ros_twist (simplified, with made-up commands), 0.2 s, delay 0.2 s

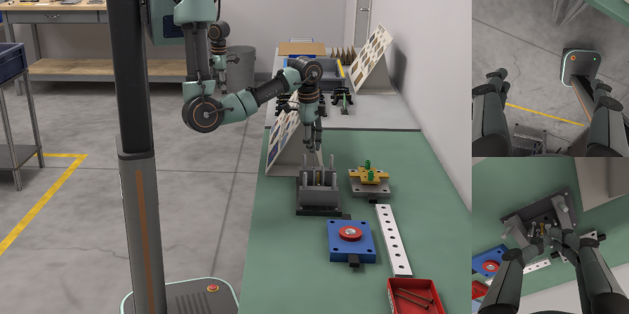R 388 -281 161, 12 2 -99, 63 77 10, 0, tips 0 -7 145, 12 6 145, -12 8 148. L 254 370 155, 0 0 -100, 0 -100 0, 126, tips 0 75 145, 12 -74 147, -12 -74 147. Base. Camera -177 -1666 783, 21 89 -40, 97 -24 -2

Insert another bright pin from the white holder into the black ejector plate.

right_twist: {linear: {x: 0.002, y: -0.002, z: -0.068}, angular: {x: 0.00, y: 0.00, z: 0.00}}
right_gripper: {position: 0.000}
right_thumb: {thumb_x: 0.000, thumb_y: 0.000, thumb_z: 0.000}
right_index: {index_x: 0.000, index_y: 0.000, index_z: 0.000}
right_middle: {middle_x: 0.000, middle_y: 0.000, middle_z: 0.000}
left_twist: {linear: {x: 0.000, y: 0.000, z: 0.000}, angular: {x: 0.00, y: 0.00, z: 0.00}}
left_gripper: {position: 0.126}
left_thumb: {thumb_x: 0.000, thumb_y: 0.000, thumb_z: 0.000}
left_index: {index_x: 0.000, index_y: 0.000, index_z: 0.000}
left_middle: {middle_x: 0.000, middle_y: 0.000, middle_z: 0.000}
cmd_vel: {linear: {x: 0.000, y: 0.000}, angular: {z: 0.00}}
